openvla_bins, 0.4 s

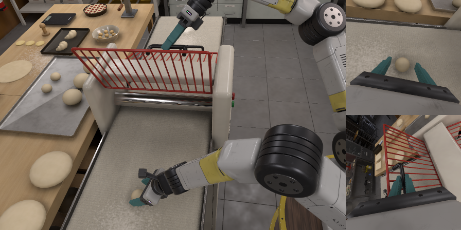R -21 -226 915, -61 71 35, 19 -30 94, 14. L -117 274 980, -53 37 76, 41 -68 61, 77. Camera 936, -9 -69 -72

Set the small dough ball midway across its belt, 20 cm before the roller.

128 128 128 128 128 128 0 121 142 148 129 128 127 172
